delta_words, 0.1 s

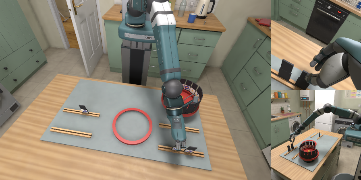R 218 546 233, 31 95 -5, -16 0 -99, 18, tips 15 31 125, 21 63 126, 4 64 125. Base. Camera 1479, 3 72 69, 100 -5 0

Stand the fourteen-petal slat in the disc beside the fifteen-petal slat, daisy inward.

R down 3 tipaway 0 open 1t500500500i500500500m500500500 B500500500
